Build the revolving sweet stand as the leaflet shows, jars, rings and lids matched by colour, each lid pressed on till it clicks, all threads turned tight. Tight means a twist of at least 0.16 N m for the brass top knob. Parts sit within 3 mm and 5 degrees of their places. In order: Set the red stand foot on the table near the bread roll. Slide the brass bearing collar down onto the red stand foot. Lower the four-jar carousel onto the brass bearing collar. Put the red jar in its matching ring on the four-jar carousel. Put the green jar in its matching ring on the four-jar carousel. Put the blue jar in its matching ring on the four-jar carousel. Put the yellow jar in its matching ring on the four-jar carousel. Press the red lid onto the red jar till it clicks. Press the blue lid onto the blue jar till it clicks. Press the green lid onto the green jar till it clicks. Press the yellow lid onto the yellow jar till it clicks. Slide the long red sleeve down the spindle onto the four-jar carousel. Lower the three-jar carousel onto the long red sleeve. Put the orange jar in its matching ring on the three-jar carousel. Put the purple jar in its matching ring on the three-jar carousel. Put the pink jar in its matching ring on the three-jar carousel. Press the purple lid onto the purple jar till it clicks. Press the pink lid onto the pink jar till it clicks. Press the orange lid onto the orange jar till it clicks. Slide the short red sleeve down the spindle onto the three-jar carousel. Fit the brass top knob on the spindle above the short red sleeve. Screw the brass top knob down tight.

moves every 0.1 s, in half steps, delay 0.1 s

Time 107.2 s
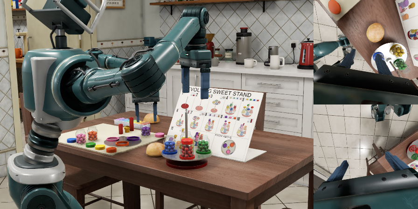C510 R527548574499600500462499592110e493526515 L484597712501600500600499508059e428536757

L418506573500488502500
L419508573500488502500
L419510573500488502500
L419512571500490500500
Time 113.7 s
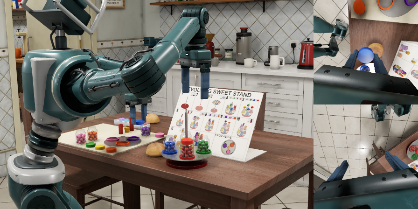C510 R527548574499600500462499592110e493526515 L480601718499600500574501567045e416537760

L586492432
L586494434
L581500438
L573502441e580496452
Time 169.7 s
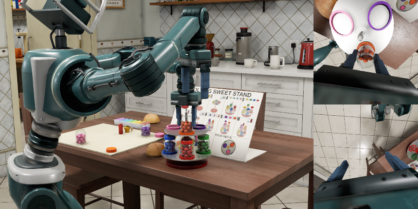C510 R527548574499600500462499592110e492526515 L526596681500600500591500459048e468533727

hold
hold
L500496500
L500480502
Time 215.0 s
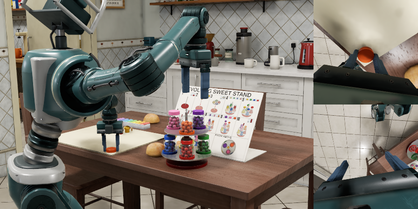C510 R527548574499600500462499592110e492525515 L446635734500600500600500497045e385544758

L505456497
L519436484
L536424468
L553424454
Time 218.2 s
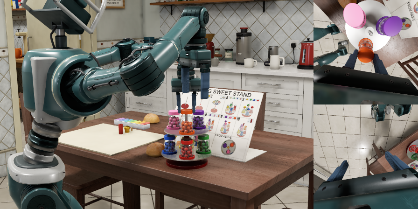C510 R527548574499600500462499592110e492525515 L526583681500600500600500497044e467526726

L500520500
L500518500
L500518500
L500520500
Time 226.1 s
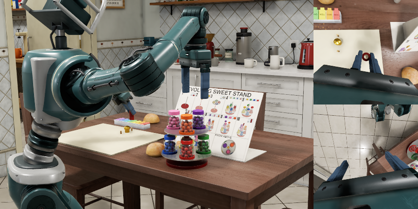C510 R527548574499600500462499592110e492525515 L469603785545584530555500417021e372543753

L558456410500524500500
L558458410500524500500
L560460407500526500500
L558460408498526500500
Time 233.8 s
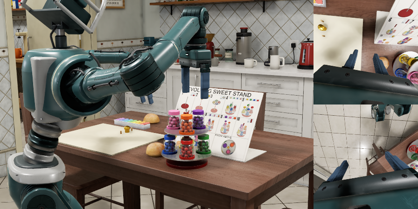C510 R527548574499600500462499592110e492525515 L485588766519596518568500427046e400534760

L456538591491466508500
L456542591491466508500
L458544589491464506500
L457546587491464506500
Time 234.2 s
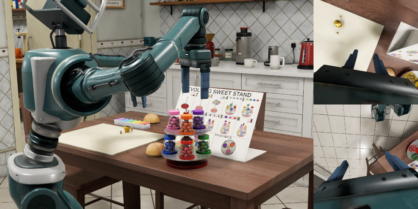C510 R527548574499600500462499592110e492525515 L475597786509599514585500447046e398536760

L457548585491466506500
L458550583491466504500e527504500
L458554583491464504500
L462554578490466502500
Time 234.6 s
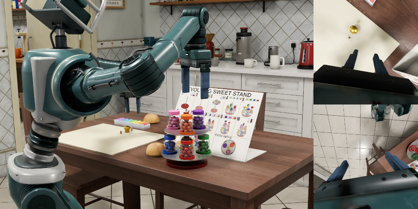C510 R527548574499600500462499592110e492525515 L466608804503600508596500471046e401538761

L462556572490468502500
L466548562492472502500
L475536544494480501500
L483524526498486500500
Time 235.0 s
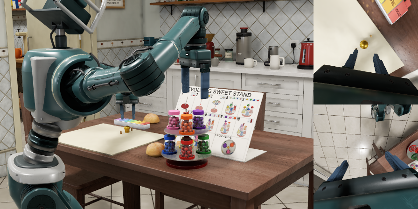C510 R527548574499600500462499592110e492525515 L458619818500600501600500493046e412544760

L492512512500494500500
hold
L500500500
hold
L500504500
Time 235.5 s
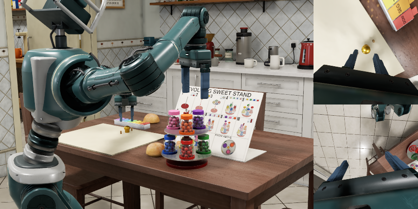C510 R527548574499600500462499592110e492525515 L457621820500600500600500497046e417547759

L500520498
L502534498
L502542500
L502540500
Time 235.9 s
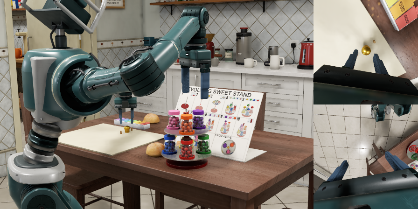C510 R527548574499600500462499592110e492525515 L457625820500600500600500497046e418549759

L500532498
L500522500
hold
hold
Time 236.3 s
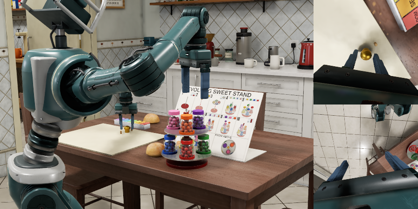C510 R527548574499600500462499592110e492525515 L457632820500600500600500497046e421553758

L500500500500500500476
hold
hold
hold
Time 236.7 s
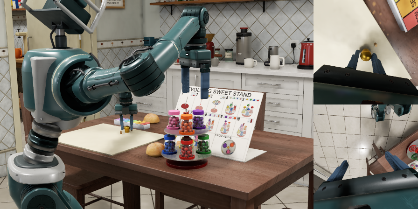C510 R527548574499600500462499592110e492525515 L457632820500600500600500497032e422554757

hold
L500484500
L500464500500498500500
L503438495500488500500e470456513
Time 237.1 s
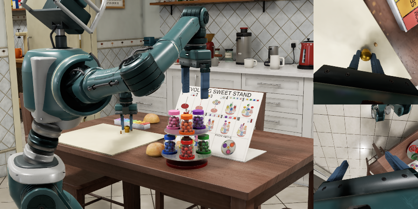C510 R527548574499600500462499592110e492525515 L457631820500600500600500497030e421553758

L505420487500476500500e460446515
L514416468500468500500e449444511
L522422452500464498500
L530434438498462498500
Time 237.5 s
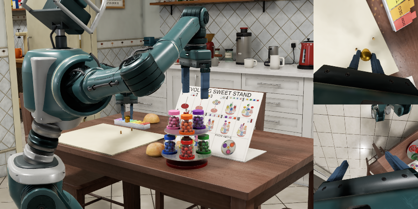C510 R527548574499600500462499592110e492525515 L458616816500600500599500512030e412543760

L534444429498462500500
L538452422498462500500
L540456420500462498500
L542458419500462498500
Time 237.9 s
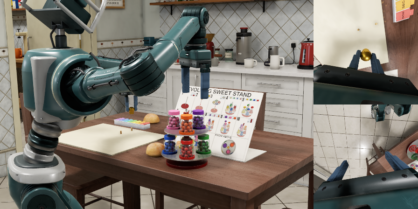C510 R527548574499600500462499592110e492525515 L466603802500600500592500538030e404537761

L544460419498462500500e508480498
L544464421498462500500
L544466421498462500500
L546468419498462498500
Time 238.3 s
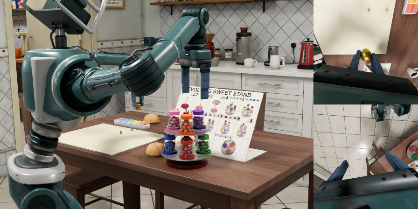C510 R527548574499600500462499592110e492525515 L475595785500600501578500562030e405534760

L548470418498464498500
L548470418500462500500
L548472420500462500500e541478493
L548474420498462500500e545474490
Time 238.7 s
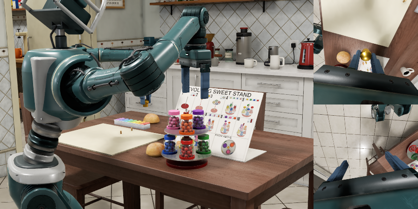C510 R527548574499600500462499592110e492525515 L485589768500600500558500581030e411531760

L548474418498462500500
L548476418500462500500
L548478418500464498500
L548480420498464498500
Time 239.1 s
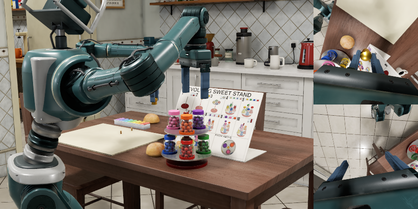C510 R527548574499600500462499592110e492525515 L495583750500600501533500594030e421526757

L550480420498462498500e560476475
L550480420500462500500e563474470
L552480417500462500500e564478466
L550484418498462500500e563482462
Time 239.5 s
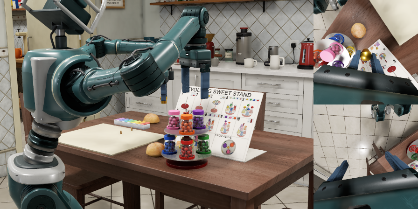C510 R527548574499600500462500592110e492525515 L506579733500600500507500600030e434522752

L550486418498462498500e563482458
L550486420500464498500
L552486417500464500500
L551490422500464500500
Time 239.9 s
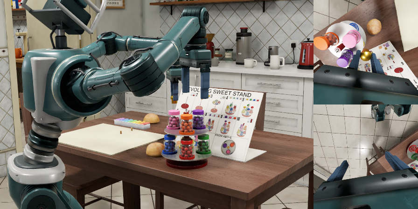C510 R527548574499600500462499592110e492525515 L517576716500600500479500598030e448518743

L546492427500466498500
L534496441500474498500e541490454
L524496460500482500500
L514498481500490500500
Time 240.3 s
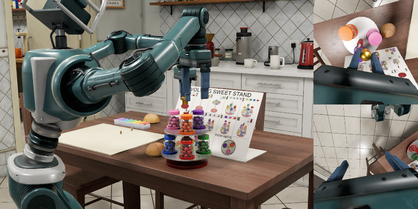C510 R527548574499600500462499592110e492525515 L527574701500600500456500590030e459516732

hold
hold
hold
L492504491
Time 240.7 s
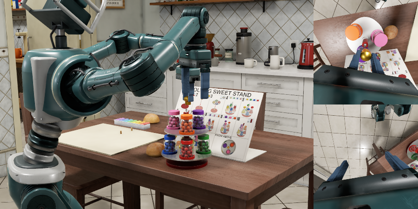C510 R527548574499600500462499592110e492525515 L529574698500600500452500588030e461516730

L487510486
L489512488
L494512493
L497508497
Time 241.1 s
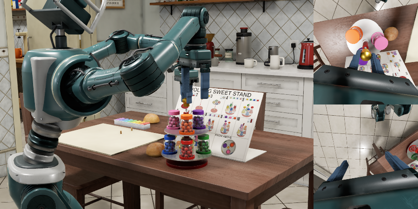C510 R527548574499600500462499592110e492525515 L527576696500600500452500588030e461516731

hold
hold
hold
L502502502
L502504502
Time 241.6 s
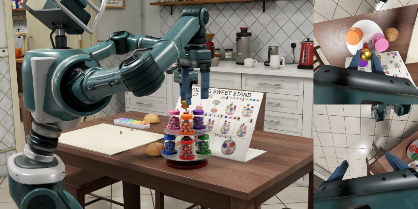C510 R527548574499600500462499592110e492525515 L527577696500600500453500588030e461517731

L500508500
L500508500
L500508500
L500506500
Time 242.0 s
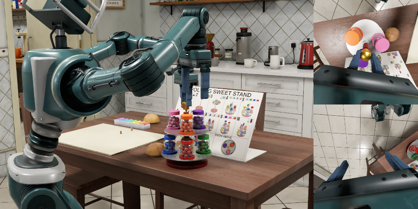C510 R527548574499600500462499592110e492525515 L527578696500600500453500588030e461518731

L500506500
L500508500
L500498500
hold
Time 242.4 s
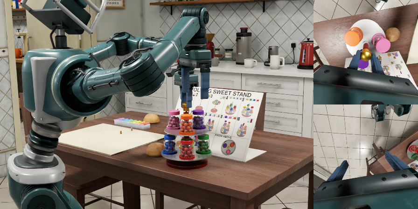C510 R527548573499600500462499592110e492525515 L527580696500600500453500588031e462518731

hold
hold
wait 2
L498500502500544500500
L498500502500588500500
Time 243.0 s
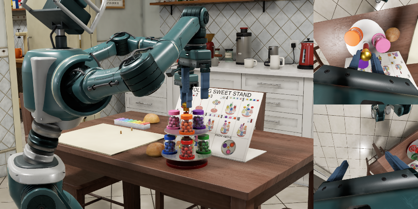C510 R527548574499600500462499592110e492525515 L527580696500600500455500590030e462518731

L498500502500606500500e497510507
L498500502500608500500
L498500502500608500500
L498500502502608500500e499510504
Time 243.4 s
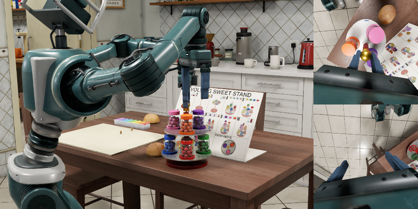C510 R527548573499600500462499592110e492525515 L527580695500600500531500595030e462521732

L499500504502608500500
L499500504502608500500
L499500504502608500500e500506502
L499500504502608500500
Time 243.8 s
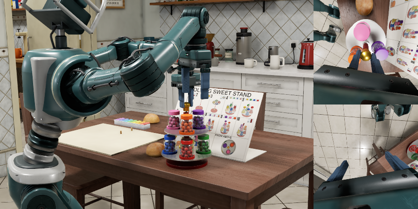C510 R527548573499600500462499592110e492525515 L527580695500600499589501545030e462524733

L499500504502608500500
L501500504502608498500e500506502
L501500506502608498500
L501500506502610498500
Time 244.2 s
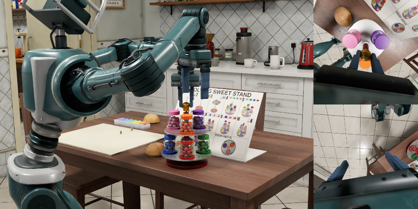C510 R527548574499600500462499592110e492525515 L527580695499600499595501468030e462525733

L501500504502608498500e500506502
L501500504502608498500
L503500503502608498500
L503500503502608498500e498504502
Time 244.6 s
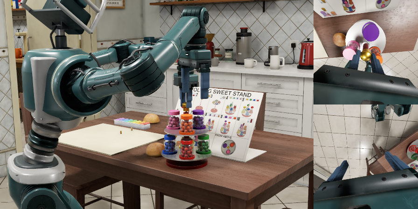C510 R527548574499600500462499592110e492525515 L526580695499600500543500410030e462527733

L503500503502608498500
L503500503500602498510
L503500503500566498500
hold
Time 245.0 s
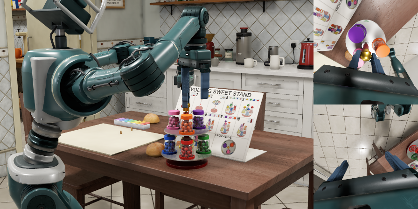C510 R527548574499600500462499592110e492525515 L527580696499600500471499404037e463529733

hold
L500500498500492500500
L500500500500456500500e500488498
L500500500500418500500
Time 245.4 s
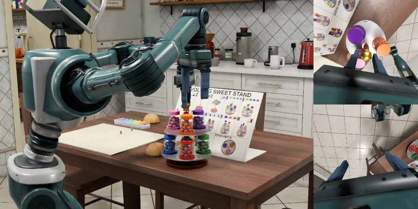C510 R527548574499600500462499592110e492525515 L527580696500600500472500404040e462529734

L500500500500398500500
L500500498500394500500
L500500500500394500500e500490498
L500500500498394500500
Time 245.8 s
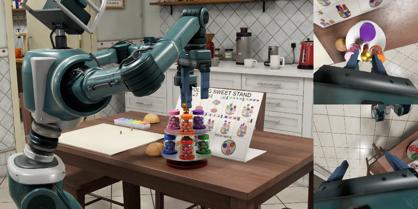C510 R527548574499600500462499592110e492525515 L527580696500600500544500410040e462528733

L500500500498394500500
L500500500500392500500e500490498
L500500500500394500500
L500500500500394500500
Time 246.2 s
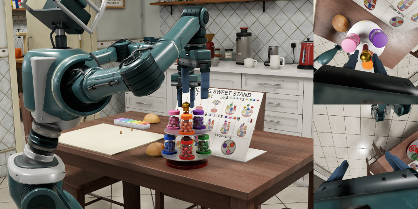C510 R527548574499600500462499592110e492525515 L527580696500600500595500468040e462526733

L500500500498394500500e498490498
L500500500498394500500
L500498500500394500500
L500500500500396500500e501488496
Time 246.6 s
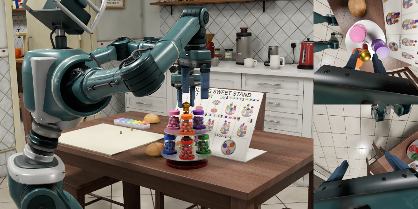C510 R527548574499600500462499592110e492525515 L527580696500600500590500544040e462524733

L500500500500394500500
L500500500498394500500
L500502500498394500500e499488496
L500500500500394500500
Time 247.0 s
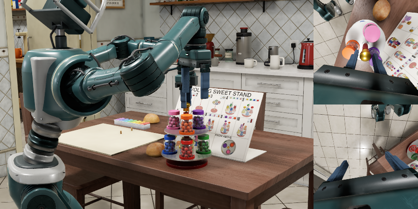C510 R527548574499600500462499592110e492525515 L527580696500600500533500594040e462522732

L500498500500394500500
L500500500498394500500e498488498
L500500502498394500500
L500500500500394500500
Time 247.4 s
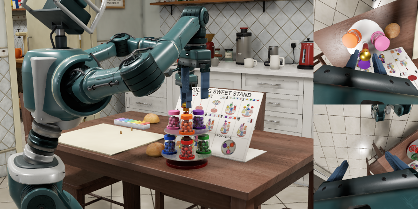C510 R527548574499600500462499592110e492525515 L527580696500600500457500590040e461520732

L500500500500394500500e499486494
L500500500500394500500
L500500500500394500500
L500500500500394500500e498482492
